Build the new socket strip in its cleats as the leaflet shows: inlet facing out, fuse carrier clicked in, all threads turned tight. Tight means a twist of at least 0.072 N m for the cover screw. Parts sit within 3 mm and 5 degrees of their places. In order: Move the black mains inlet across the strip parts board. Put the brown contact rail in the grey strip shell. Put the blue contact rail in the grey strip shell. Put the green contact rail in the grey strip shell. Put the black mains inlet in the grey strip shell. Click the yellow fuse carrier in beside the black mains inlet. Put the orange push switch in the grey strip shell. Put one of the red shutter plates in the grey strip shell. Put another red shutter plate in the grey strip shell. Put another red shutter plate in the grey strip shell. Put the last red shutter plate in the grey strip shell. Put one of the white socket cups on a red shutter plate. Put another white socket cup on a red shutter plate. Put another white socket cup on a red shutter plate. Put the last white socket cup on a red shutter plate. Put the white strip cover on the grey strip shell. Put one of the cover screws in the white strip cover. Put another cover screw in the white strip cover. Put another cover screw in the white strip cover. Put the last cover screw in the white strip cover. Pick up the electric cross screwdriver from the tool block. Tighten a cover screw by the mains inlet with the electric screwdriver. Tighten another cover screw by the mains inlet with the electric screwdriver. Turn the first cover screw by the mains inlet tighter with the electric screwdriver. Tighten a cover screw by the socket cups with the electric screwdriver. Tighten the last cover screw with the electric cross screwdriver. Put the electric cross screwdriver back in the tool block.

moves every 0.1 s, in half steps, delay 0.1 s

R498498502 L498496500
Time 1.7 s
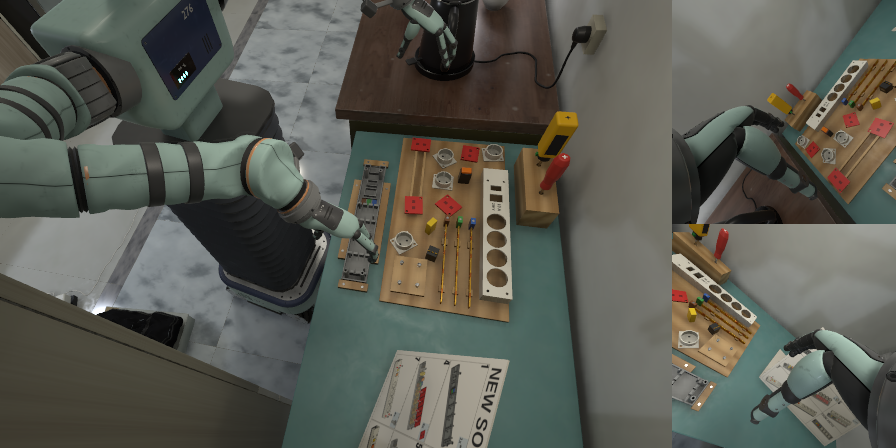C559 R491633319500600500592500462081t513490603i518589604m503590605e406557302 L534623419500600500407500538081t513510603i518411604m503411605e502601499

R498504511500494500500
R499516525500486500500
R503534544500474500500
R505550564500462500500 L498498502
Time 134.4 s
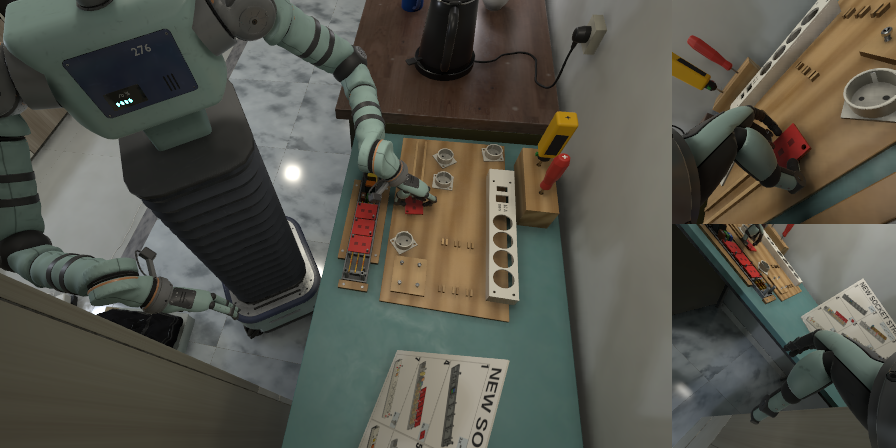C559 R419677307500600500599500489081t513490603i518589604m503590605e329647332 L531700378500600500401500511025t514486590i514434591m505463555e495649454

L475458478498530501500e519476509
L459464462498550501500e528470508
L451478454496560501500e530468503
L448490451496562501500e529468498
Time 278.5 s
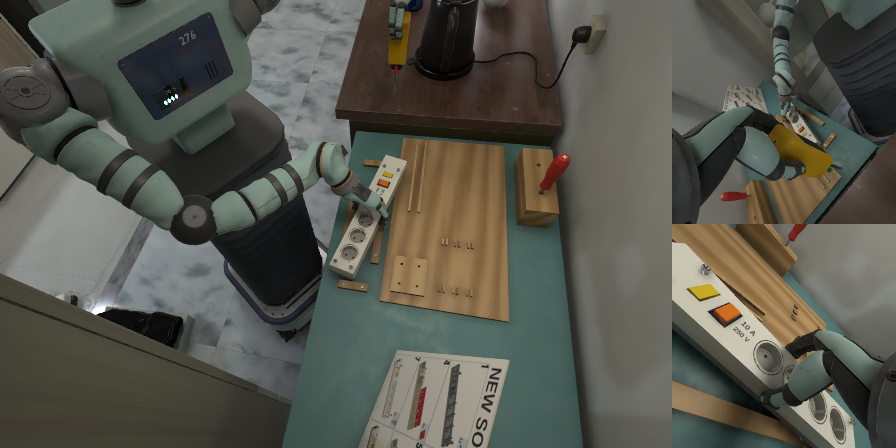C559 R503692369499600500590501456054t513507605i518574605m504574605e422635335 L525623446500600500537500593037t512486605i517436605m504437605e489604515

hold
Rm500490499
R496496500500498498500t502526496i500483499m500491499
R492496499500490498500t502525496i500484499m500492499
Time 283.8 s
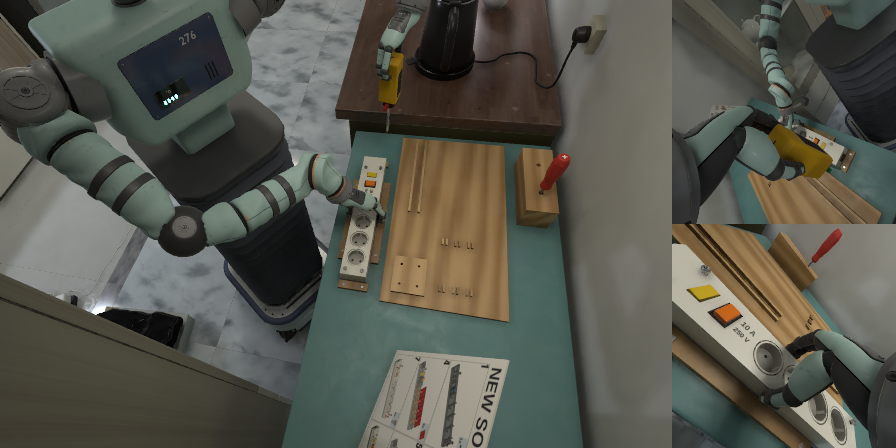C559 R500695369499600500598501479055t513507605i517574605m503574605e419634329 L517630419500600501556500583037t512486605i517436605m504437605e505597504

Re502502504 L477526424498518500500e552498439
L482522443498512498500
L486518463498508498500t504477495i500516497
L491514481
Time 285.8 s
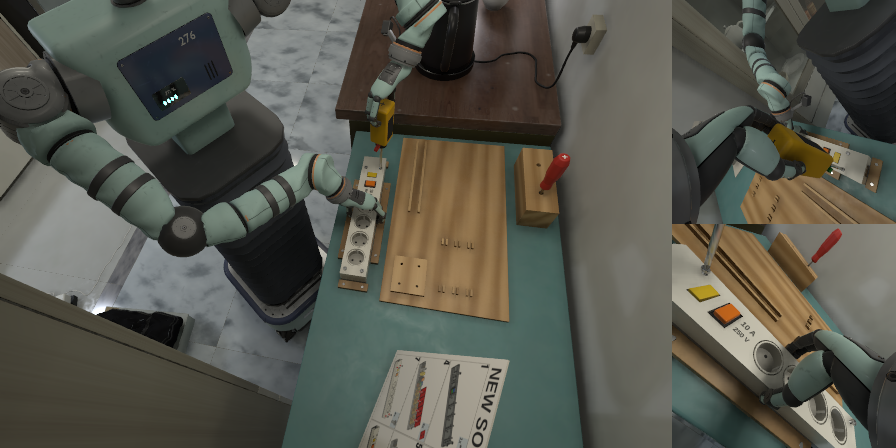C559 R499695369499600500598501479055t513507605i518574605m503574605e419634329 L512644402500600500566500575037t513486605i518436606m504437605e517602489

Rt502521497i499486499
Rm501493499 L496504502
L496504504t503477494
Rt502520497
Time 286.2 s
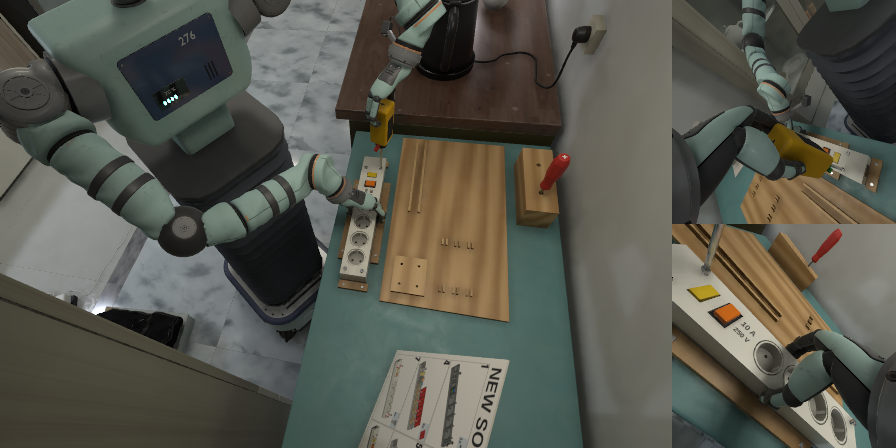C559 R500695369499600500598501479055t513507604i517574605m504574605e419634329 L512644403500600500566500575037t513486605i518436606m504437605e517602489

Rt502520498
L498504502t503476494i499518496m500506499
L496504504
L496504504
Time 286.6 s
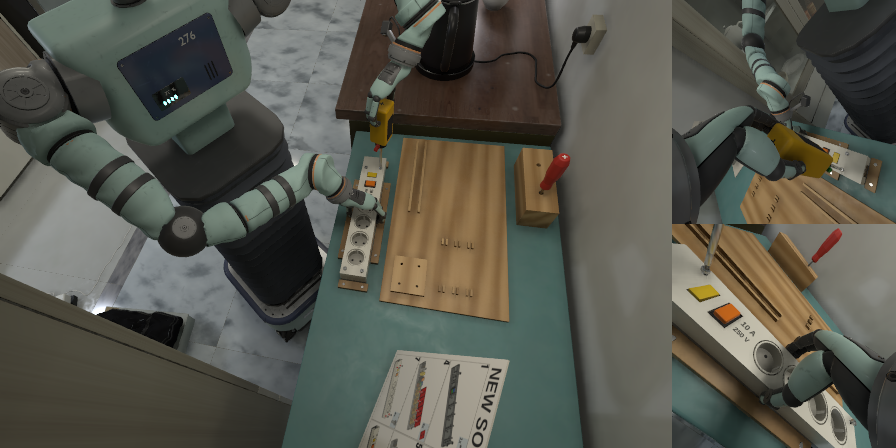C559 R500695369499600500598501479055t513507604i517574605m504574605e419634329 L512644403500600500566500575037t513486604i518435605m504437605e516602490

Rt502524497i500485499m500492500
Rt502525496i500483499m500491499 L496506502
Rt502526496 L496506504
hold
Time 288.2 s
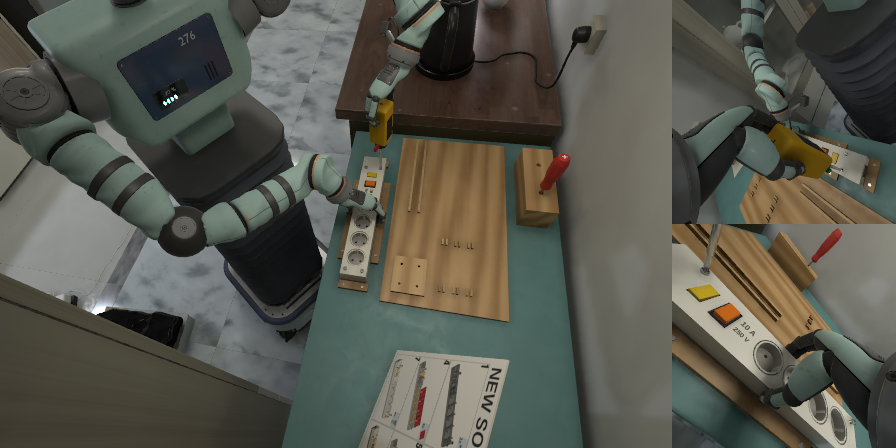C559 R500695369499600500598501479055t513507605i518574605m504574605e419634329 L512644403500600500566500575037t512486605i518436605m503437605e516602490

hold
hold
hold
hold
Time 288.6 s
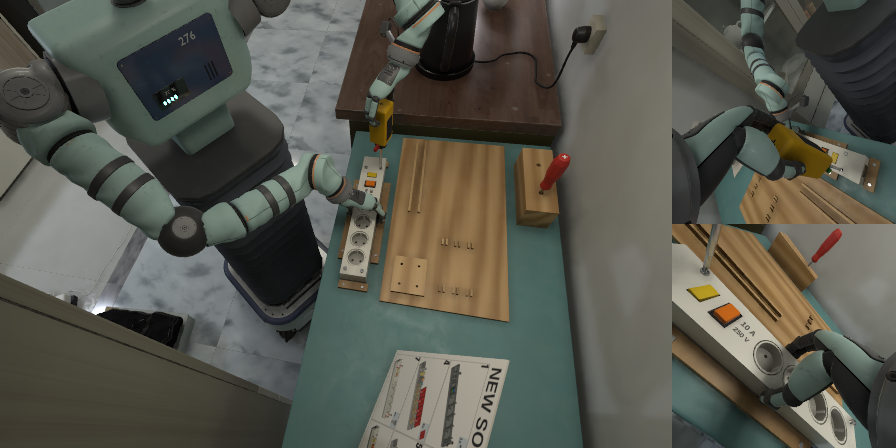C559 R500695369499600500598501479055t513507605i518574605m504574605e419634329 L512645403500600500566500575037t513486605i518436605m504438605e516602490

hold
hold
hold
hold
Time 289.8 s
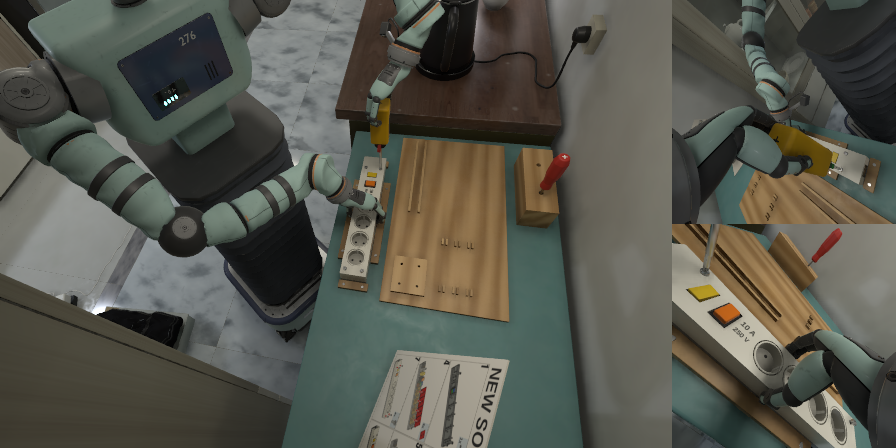C559 R500695369499600500598501479055t513507605i518574605m504574605e419634329 L512645403500600500565500576036t524486604i515435605m503441604e516602490

Lt485474493m501502500
Lt483475493i503519496m501501500
L494502502500500500500t482475493
L494502502500490500500
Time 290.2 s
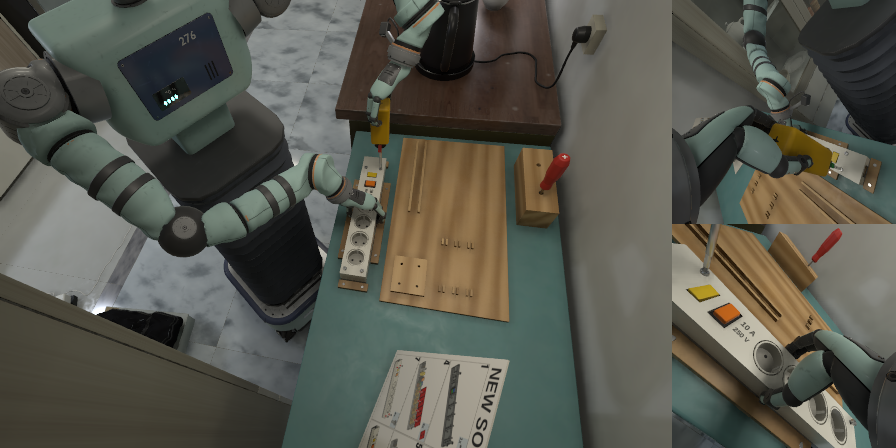C559 R500695369499600500598501479055t513507605i518574605m504574605e419634329 L512645403500600500564500577036t524486604i515435605m503440604e516602491

L496500502500484500500
L496498502502482500500t483476493i503518496
L496498500502484500500
L496496500500488500500
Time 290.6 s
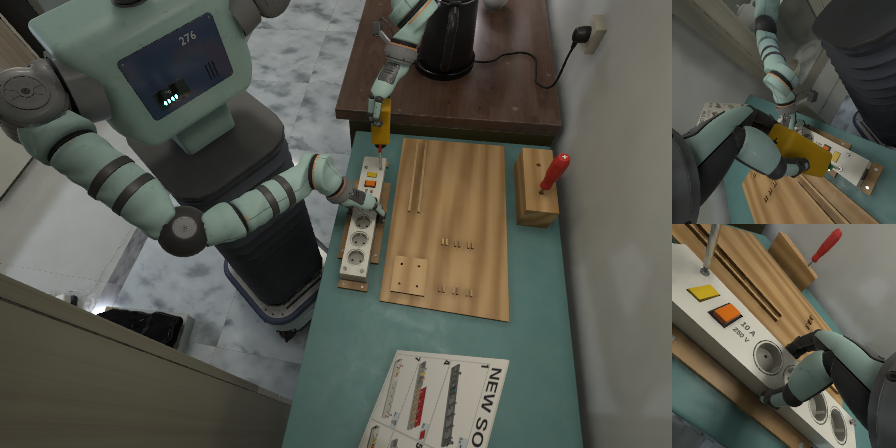C559 R500695369499600500598501479055t513507605i518574605m504574605e419634329 L512645404500600500551500586037t518486605i516434605m503439605e514599493

L496494500500490500500
L496492502500490500500
L496490502500492500500
L496488500500496498500t490476493m501505498
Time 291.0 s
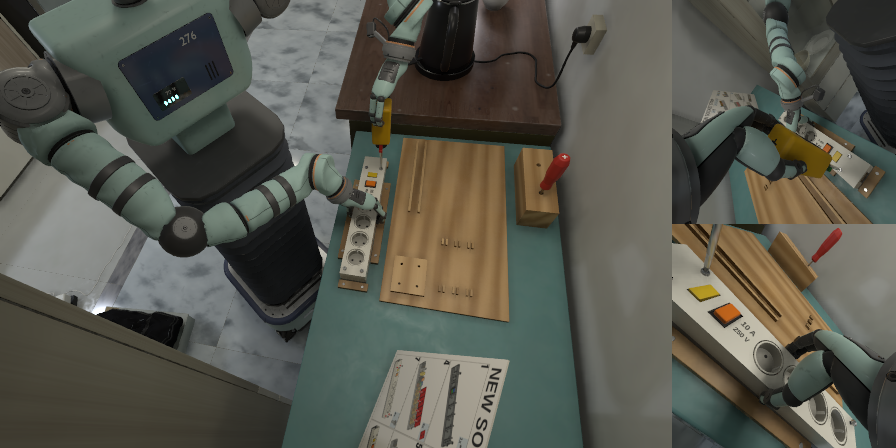C559 R500695369499600500598501479055t513507605i518574605m504574605e419634329 L512644404499600500542500591037t514486605i518435605m503438605e513597495

L496486500500498498500
R496498500 L496486500
L496486500500502500500
L496486500
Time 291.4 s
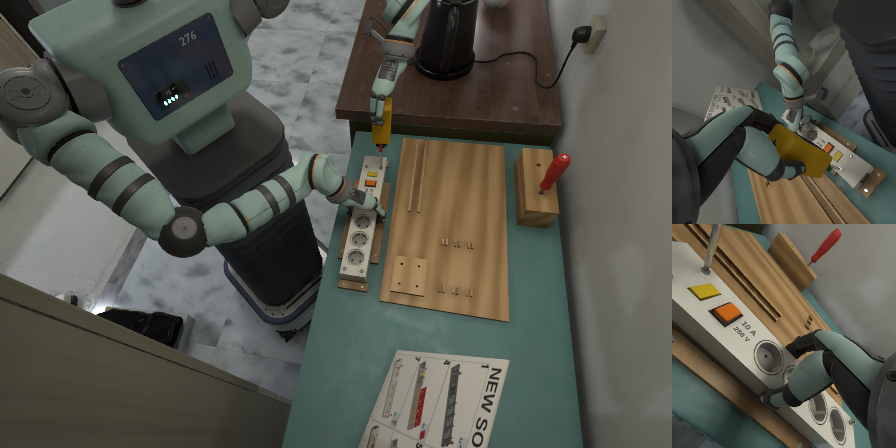C559 R500695369499600500598501479055t513507605i518574605m504574605e419634329 L512643404500600500538500592038t513486604i518434605m504437605e512595496

L496486502
hold
hold
L496490500500500500500
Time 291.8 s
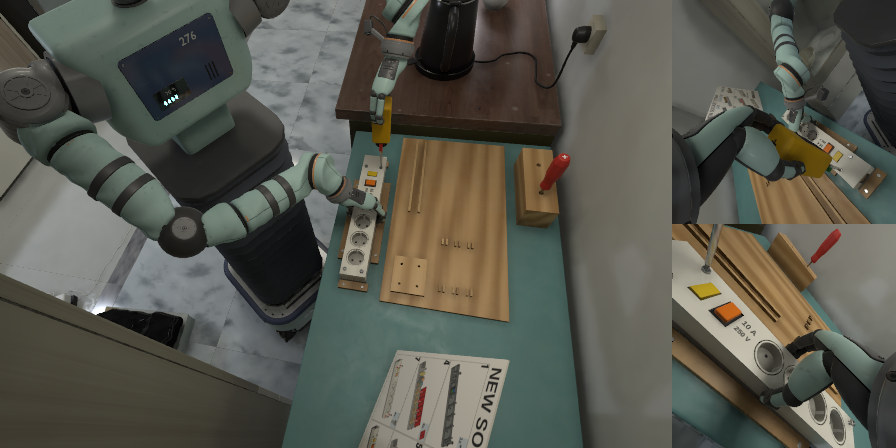C559 R500694369499600500598501479055t513507605i518574605m504574605e419634329 L512643404500600500538500592038t513486604i518434605m504437605e512595496

L496490500500496500500
L496490502500494498500
L496490502500496498500
L496490502500498500500t494477494
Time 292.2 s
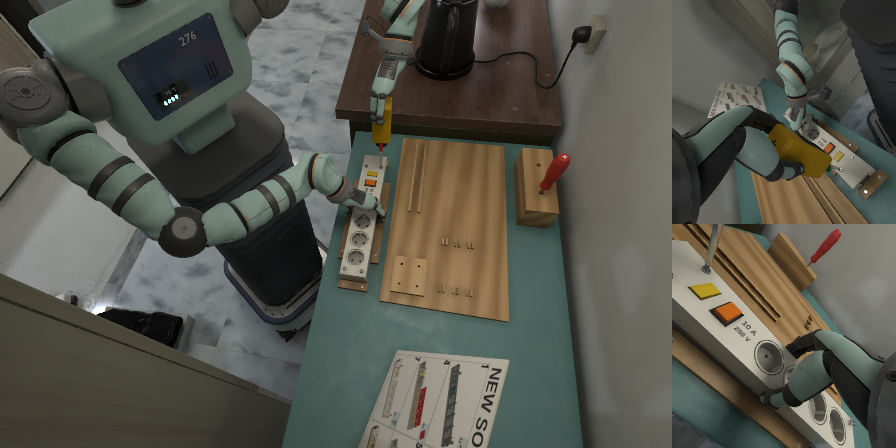C559 R500694369499600500598501479055t513507605i518574605m504574605e419634329 L512643404500600500533500594037t511486604i518434605m504437605e512594496

L496490500500498500500
L496488500502496500500
hold
L496490500500498498500t497477494
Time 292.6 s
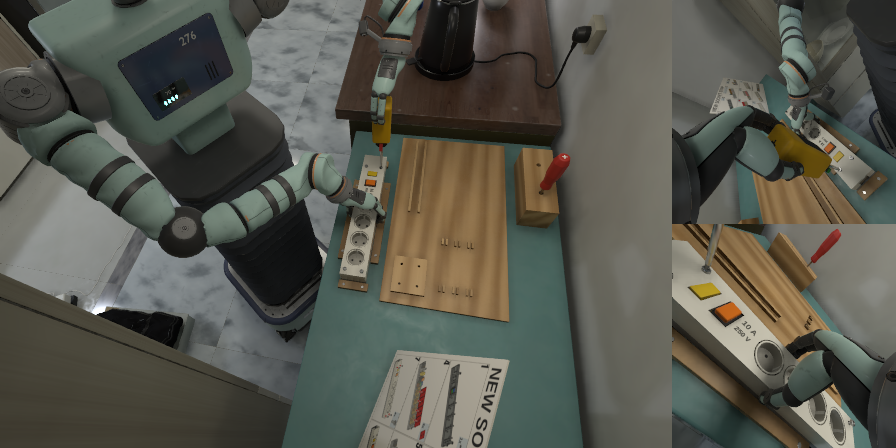C559 R500694369499600500598501479055t513507605i518574605m504574605e419634329 L512643404500600500530500596037t510486604i519435605m504437605e512593497

L496488500500498498500
L496488502500500500500
hold
hold
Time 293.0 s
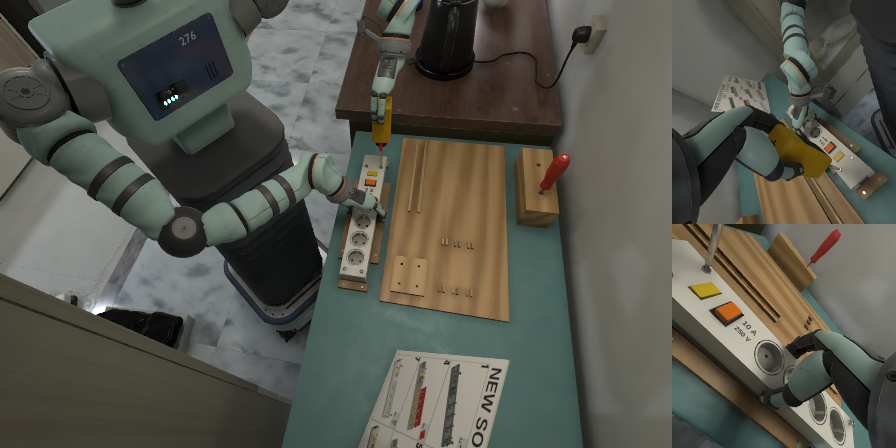C559 R500694369499600500598501479055t513507605i518574605m504574605e419634329 L512642404500600500528500596037t510486604i519435605m504436605e511592497

L498494500t499477494
L496500500
L496502502
L496500502500504500500
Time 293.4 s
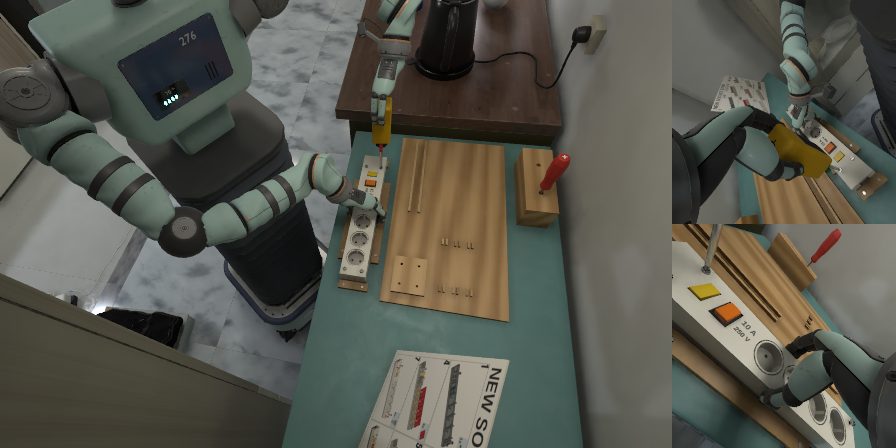C559 R500695369499600500598501479055t513507605i518574605m504574605e419634329 L512644404500600500528500596037t510486604i519435605m504437605e511593497

L496498500
Lt500477494
hold
hold
L496492500500498498500
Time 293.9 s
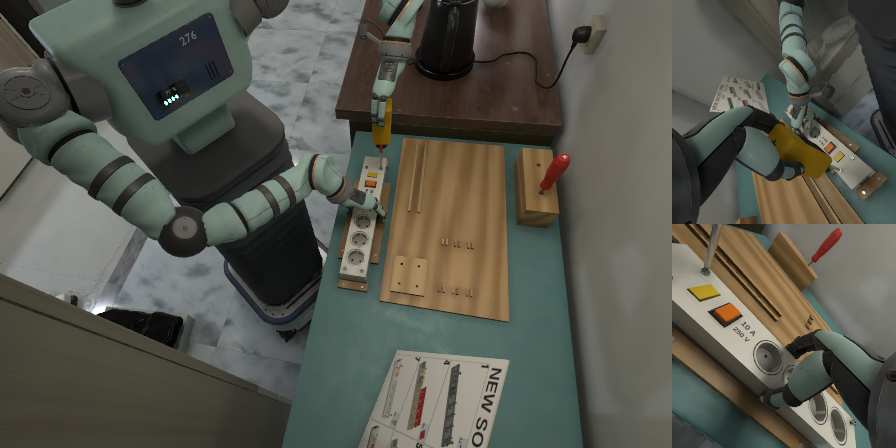C559 R500695369499600500598501479055t513507605i518574605m504574605e419634329 L512644404500600500529501596037t511486605i519435605m504437605e511594497

L496492500500496498500t500476494
L496492500500496500500
L496490500500494500500
hold
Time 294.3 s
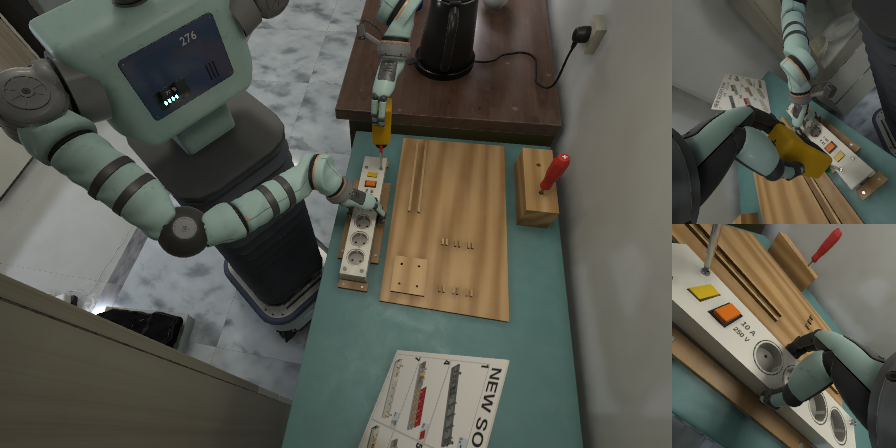C559 R500695369499600500598501479055t513507605i518574605m504574605e419634329 L512644404500600500526501597037t511486605i519435605m504437605e511593497

Lt502477494
hold
hold
L496492500502510500500
L496492500502518500500
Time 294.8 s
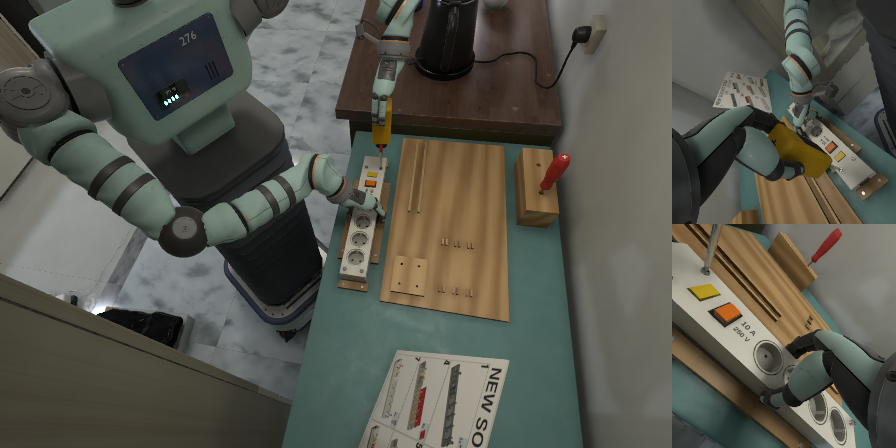C559 R500695369499600500598501479055t513507605i518574605m504574605e419634329 L512644404500600499524501597037t511486605i519435605m505437605e511592497

L496490500500518500500
L496490500500514500500
L496490500500504498500
L496490500500496498500
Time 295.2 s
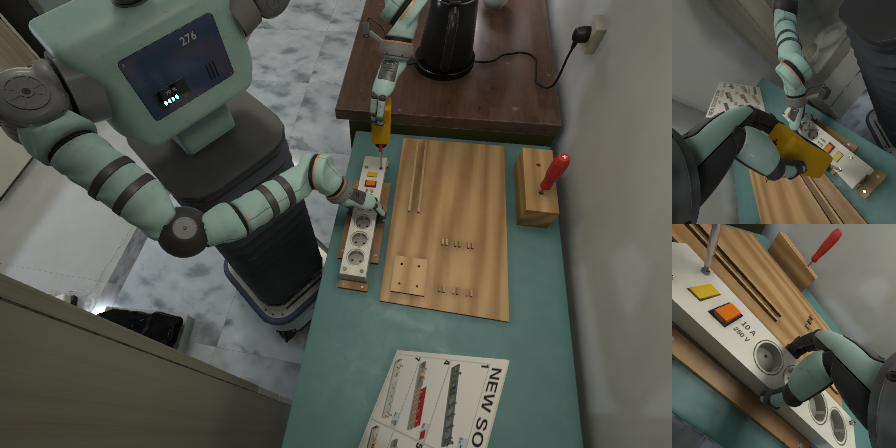C559 R500695369499600500598501479055t513507605i518574605m504574605e419634329 L512644404499600500535500594037t515486605i519435605m504438605e512594496

L496490502500490500500
L496490502500484500500
L494490500500484500500
L494488500500488500500
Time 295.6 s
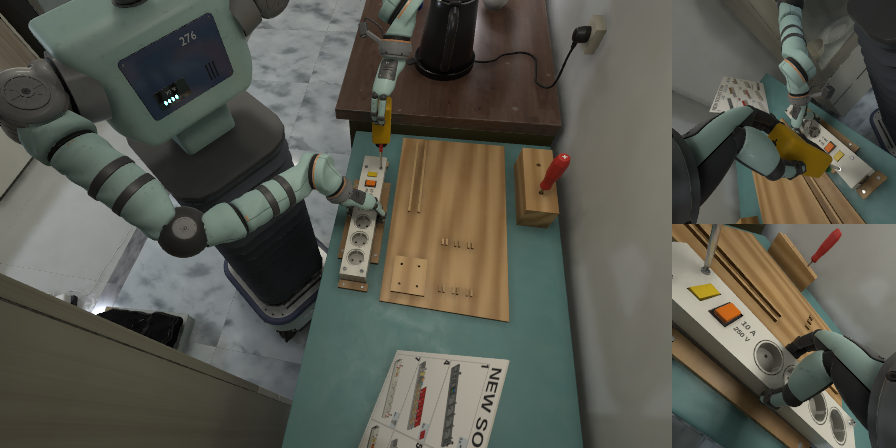C559 R500695369499600500598501479055t513507605i518574605m504574605e419634329 L512643404500600500527500596037t513486605i519435605m505437605e511592497

Lt503477494
L498494500500504500500
L498494500500510500500t506477495
L498494500500512500500
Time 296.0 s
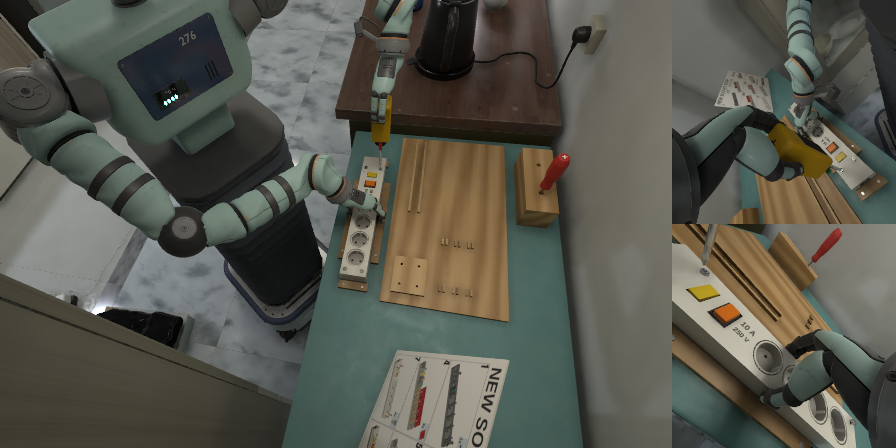C559 R500695369499600500598501479055t513507605i518574605m504574605e419634329 L512642404500600500523500597037t511486604i520436605m505437605e511591497

L496494500
hold
hold
hold
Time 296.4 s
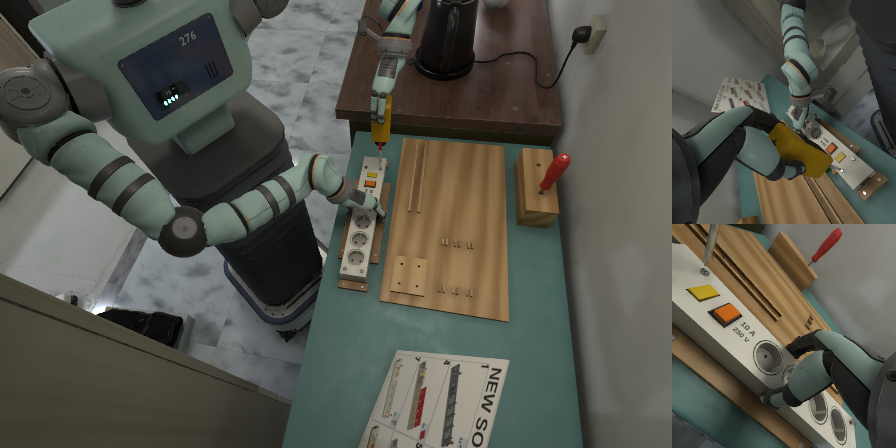C559 R500695369499600500598501479055t513507605i518574605m504574605e419634329 L512642404499600500528500596037t513486605i520436605m505437605e511592497

L486488501500514498500
L474482502500528498500
L464486504500538500500
L462492506500542500500
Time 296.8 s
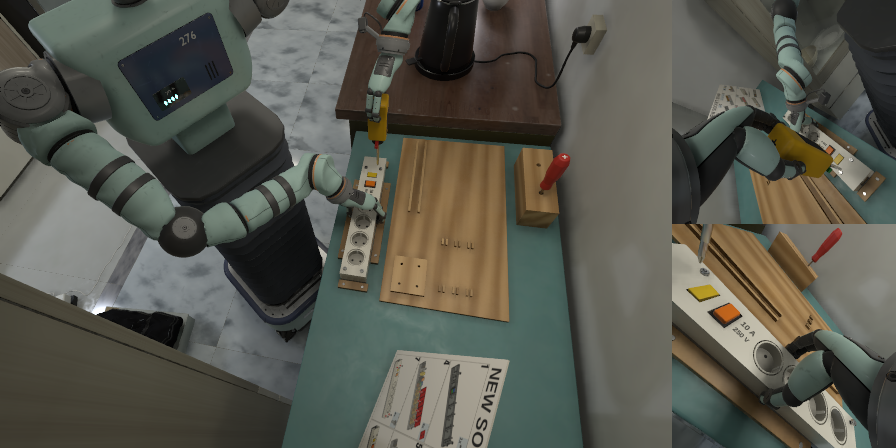C559 R500695369499600500598501479055t513507605i518574605m504574605e419634329 L510641404500600500538500592037t513486605i520436605m505437605e512592496

L468496504500534500500
L478496503500524500500
L486494501500514500500
L490494501502508500500t504476494i498517496m499506499
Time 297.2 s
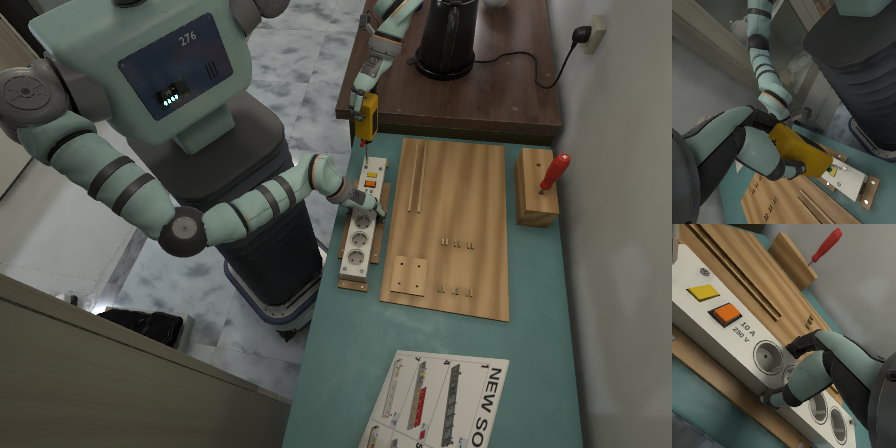C559 R500695369499600500598501479055t513507605i518574605m504574605e419634329 L503641405500600499561500579037t513486605i520436605m505437605e514595494

hold
hold
L498504500
L498512500
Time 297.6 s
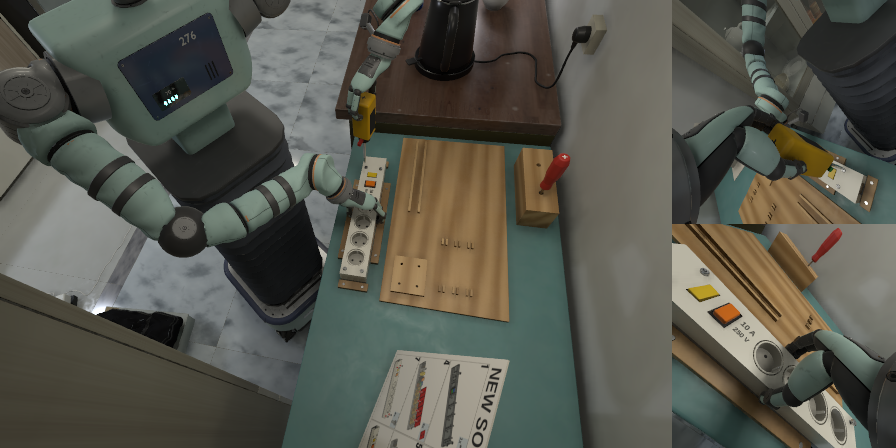C559 R500695369499600500598501479055t513507605i518574605m504574605e419634329 L502640405500600500564500577037t514486605i519435605m504438605e514595493

L498512500
L498508500
L498506500
L498506500
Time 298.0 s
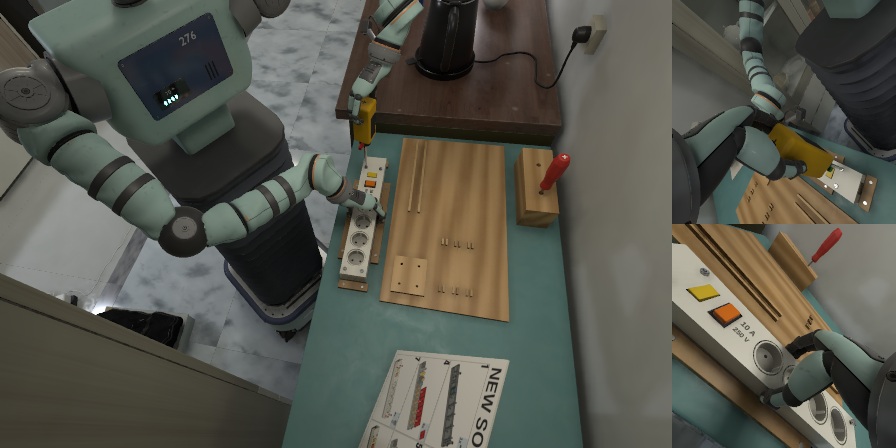C559 R500695369499600500598501479055t513507605i518574605m504574605e419634329 L503644405500600500564500577037t514486605i518435605m504438605e514597493

L496504500500500500500
hold
L498502502
hold
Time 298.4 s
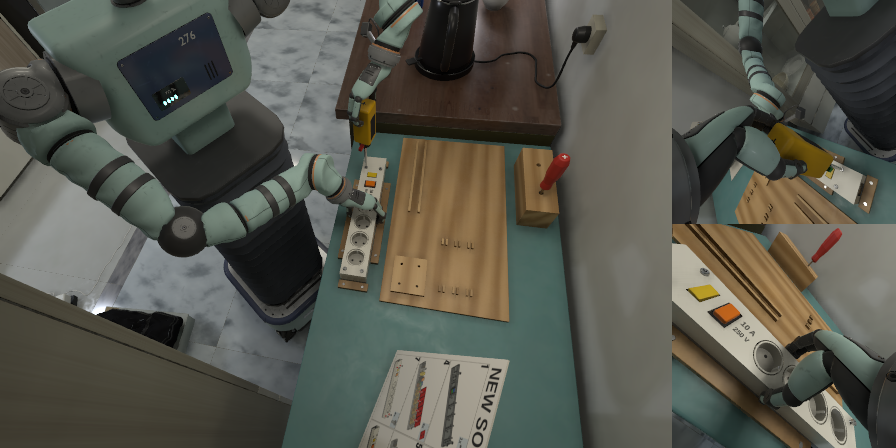C559 R499695369499600500598501479055t513507605i518574605m504574605e419634329 L503645405500600500564500577037t515486605i518435605m504438605e514598493

L496502502t496476494i500518496m500503499
Lt491475494
L496500504500502500500t488475494
hold
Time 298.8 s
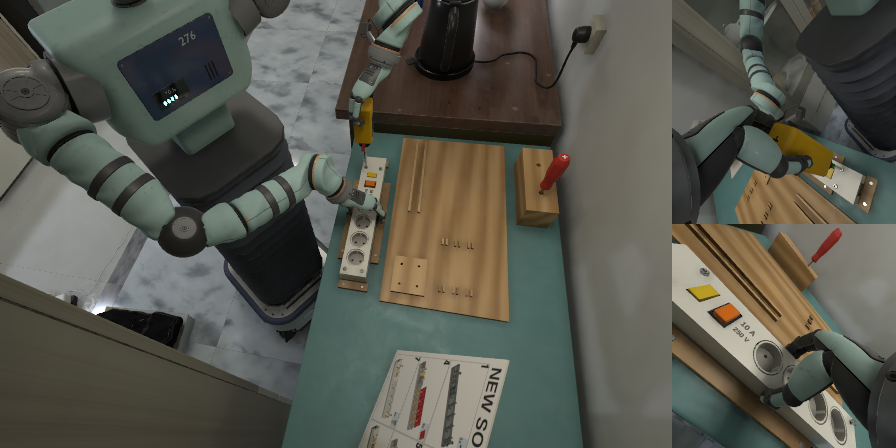C559 R500695369499600500598501479055t513507605i518574605m504574605e419634329 L503645405500600500563500578036t524486604i516435605m503440604e514598493

Lt486475493m501502500
hold
Lt484475493i502520496
Lt483475493
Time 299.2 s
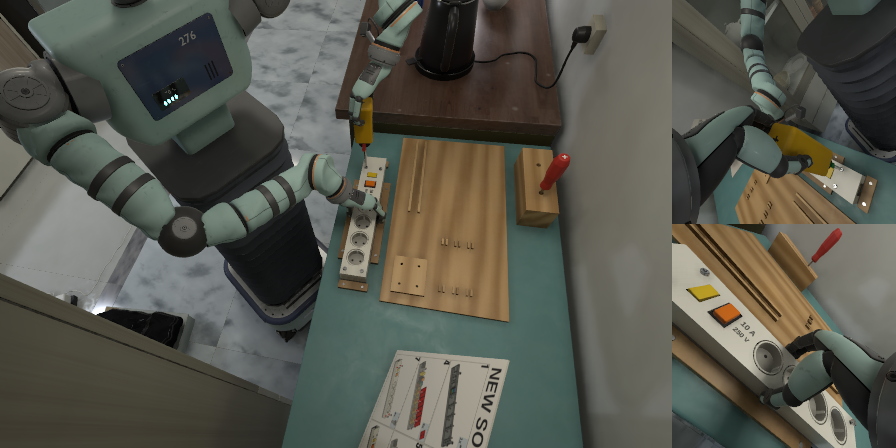C559 R500695369499600500598501479055t513507605i518574605m504574605e419634329 L503645405500600500562500579036t524485604i515434605m504440604e514598494

L496502502500502500500t482475493i503520496
L496500502500490500500
L496500502500478500500
L496498502500472500500
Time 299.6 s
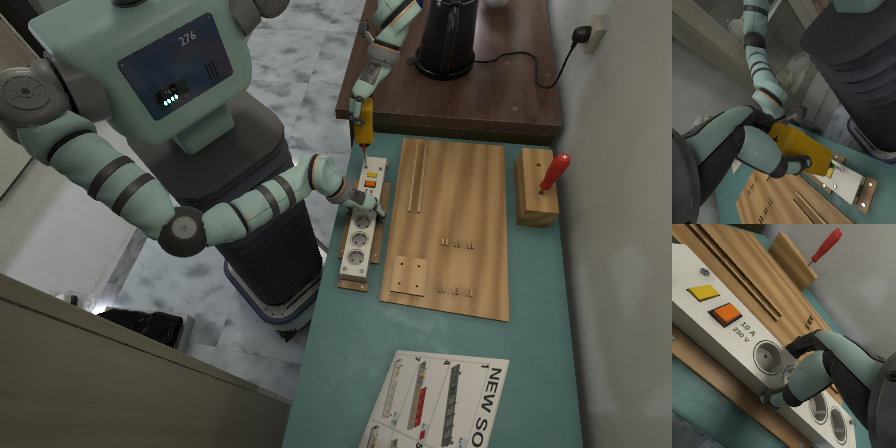C559 R500695369499600500598501479055t513507605i518574605m504574605e419634329 L503645405500600500557500582036t522485604i516434605m504439604e513597495

L496496502500470498500t485476493i502519496
L496496502500472498500
L496494502500476500500
L498494502500482500500t490477493m501506499
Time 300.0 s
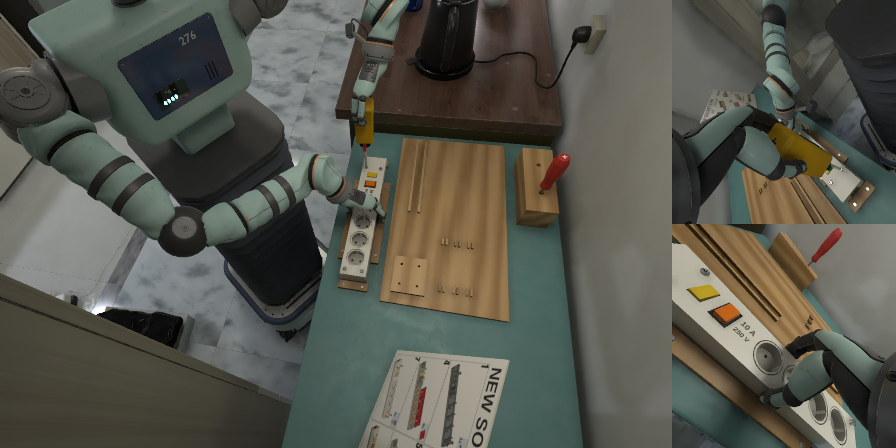C559 R500695369499600500598501479055t513507605i518574605m504574605e419634329 L503645405500600500536500593037t514486605i519434605m504437605e510591498

L496492500500488500500
L496492500500490500500
Rt502525496m500492500 L496492500500492500500t495478494i499517496
L494492500500502498500
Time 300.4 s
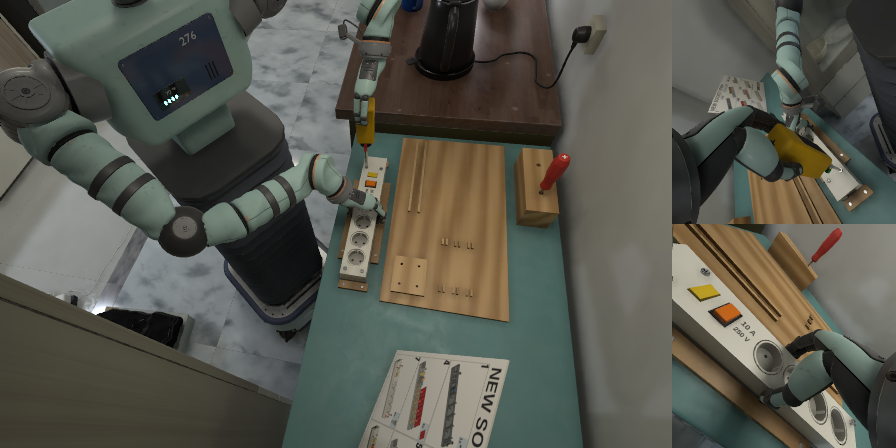C559 R500695369499600500598501479055t513507605i518574605m504574605e419634329 L503644405499600500523501597037t509485604i520435605m505436605e509590499

L494490500500514498500t498479495i499516497
L496490500500520500500
Rt502522497i499484499 L496490500500518500500
L496490500502506500500t497477494i499517496m499506498
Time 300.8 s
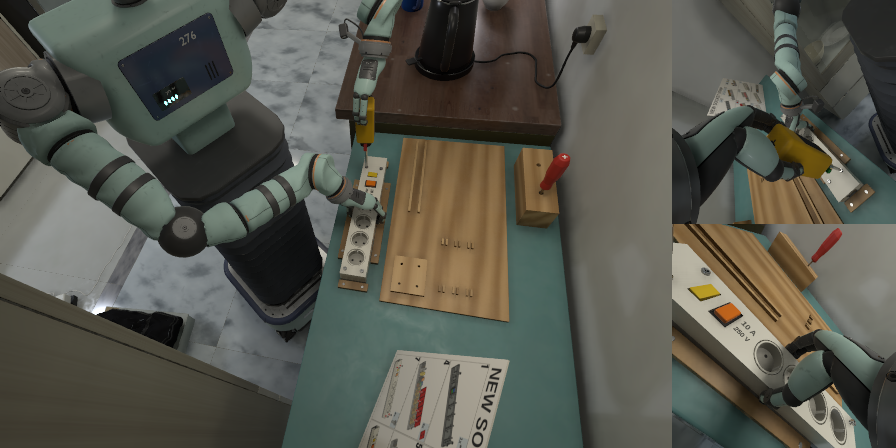C559 R500695369499600500598501479055t513507605i518574605m504575606e419634329 L503644405500600499528501596038t510486604i519435605m505437605e509590499

Rt502521497i500485499 L496490500502492500500
Rm500492499 L496490502500488498500
Rt502523497 L496490502500488498500
Rt502524496i499484499 L496490500500498500500t499477494
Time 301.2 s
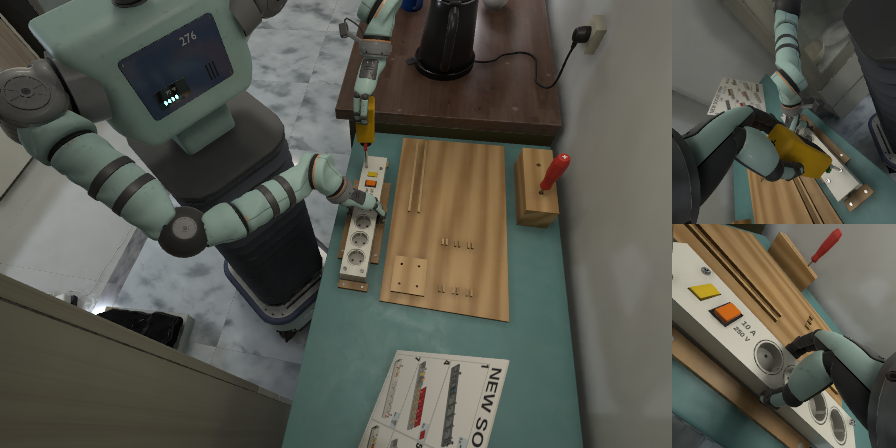C559 R500695369499600500598501479055t513507605i518574605m504574606e419634329 L503644406500600500525500597037t510486604i519435605m504437605e509589499

L496490500500510500500
L496488500500510500500
Rt502522497 L496488500502506500500
Rt502521497i500485499 Lt500476494i499518496m500507498
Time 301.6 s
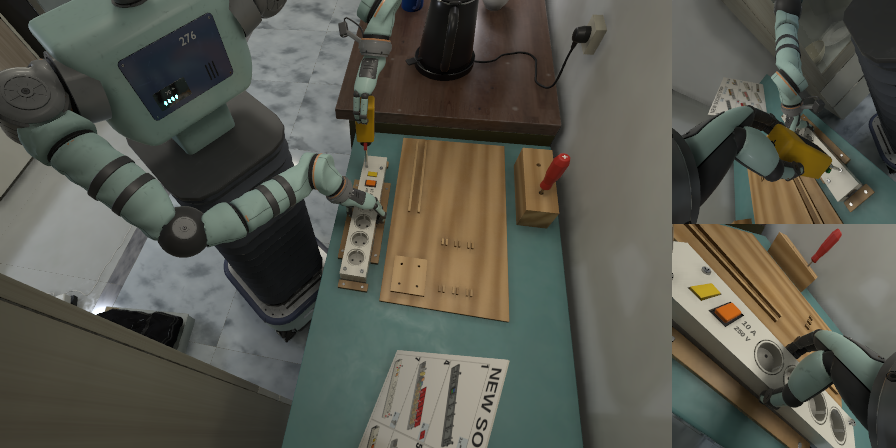C559 R500695369499600500598501479055t513507604i517574605m503574605e419634329 L503643406499600499526501597038t511486604i519435605m504437605e509589499

L496490500500504498500
Rt501520498i500487500m500493500
Rt501519498m500494500
Rt501518498i500488500
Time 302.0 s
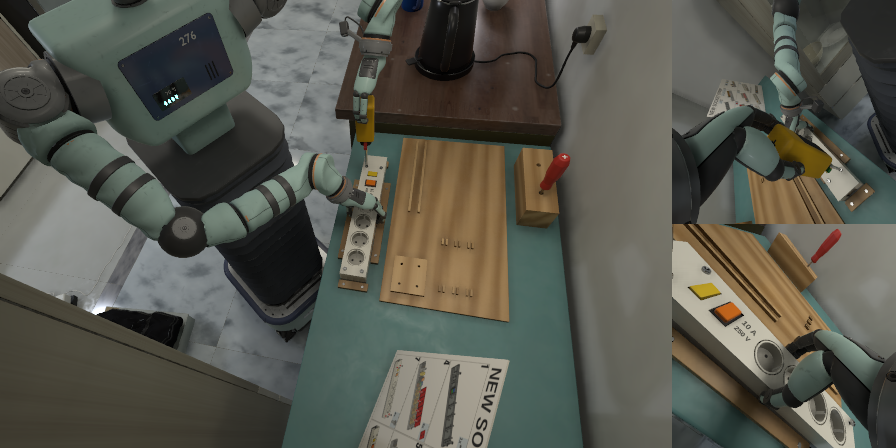C559 R500694369499600500598501479055t513507604i518574605m503574606e419634329 L503643406500600500528500596037t511486605i518435605m504437605e509589499

Rt501519498 L496494500500500500500
Rt501520497i500486499m500493499 L496496500500498500500
Rt501521497i500485499m500492499 L496496500500496500500t501476494
Rt502522497 L496496500
hold
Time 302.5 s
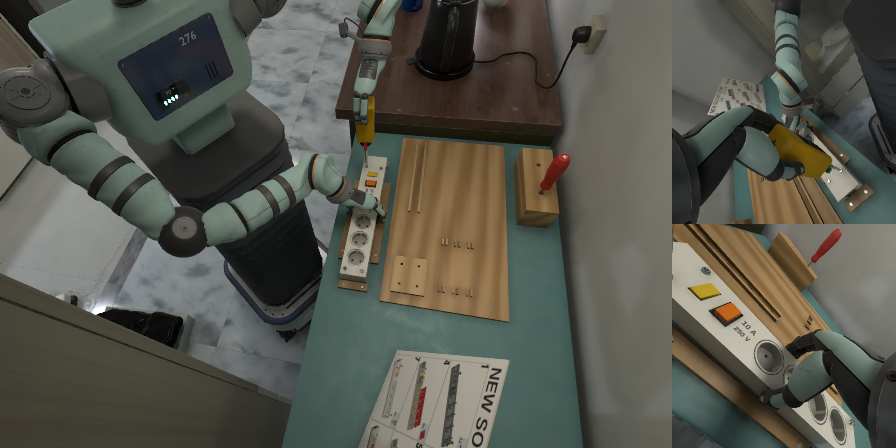C559 R500695369499600500598501479055t513507604i518574605m503574605e419634329 L503644406499600499525501597037t511486605i518435605m504437605e509589499

Rt501521497
Ri499486499
hold
Rt501520498m500493500
L496492500500504498500
Rt501519498i500487500 L496492500500508498500
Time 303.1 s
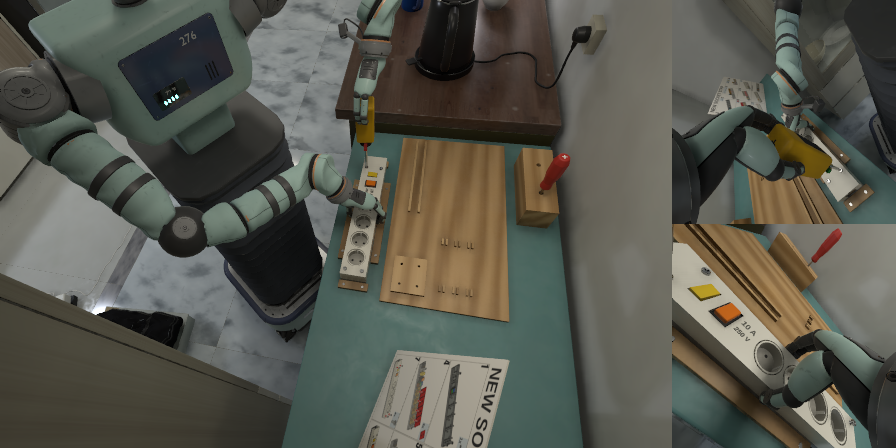C559 R500695369499600500598501479055t513507604i517574605m503574606e419634329 L503644406500600499526501597037t512486605i518435605m504437605e509589499

L496492500502512500500t502476494i500517496
L496492500502512500500
L496490500500504500500
Rt501521497i500486499 L496490500500496500500
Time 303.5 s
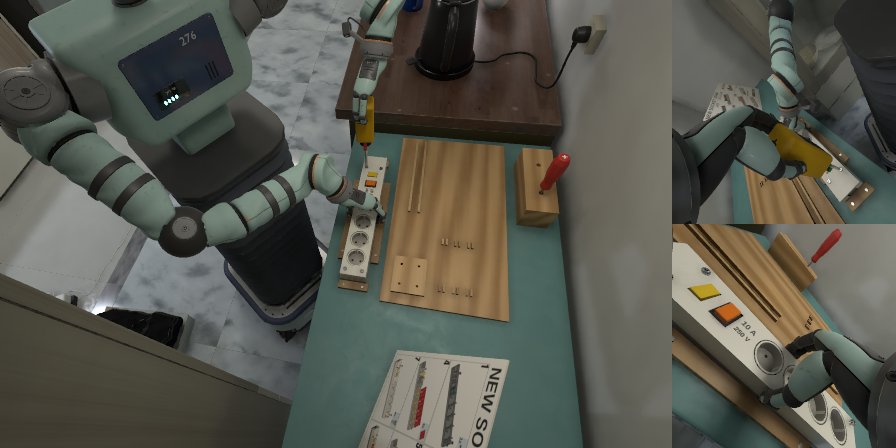C559 R500695369499600500598501479055t513507604i518574606m503574606e419634329 L503644405500600500532500595037t514486605i518435605m504438605e510589498

L494490500500490500500
L494490500500484500500
L496490500500484498500
L496490500500486498500
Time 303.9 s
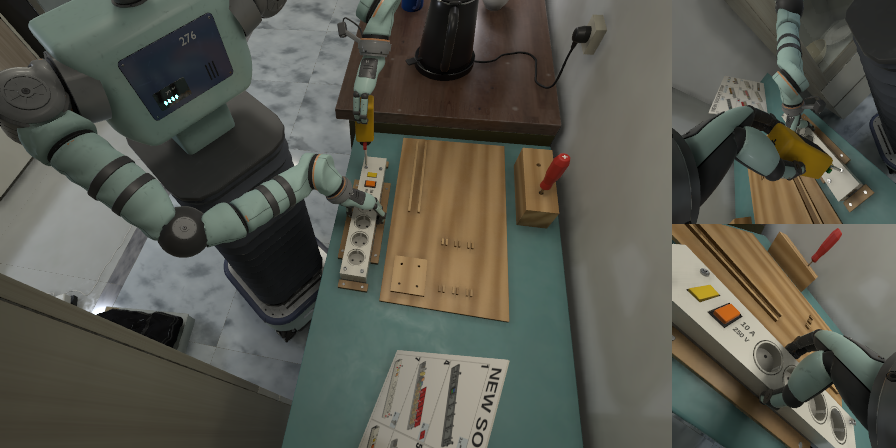C559 R500695369499600500598501479055t513507604i518574605m503574606e419634329 L503643405500600500523500597037t512486605i519436605m504437605e509588499

L496494500500494500500
Rt501519498 L498496500500504500500
L498494500500510500500t504476494
L498492500500510500500
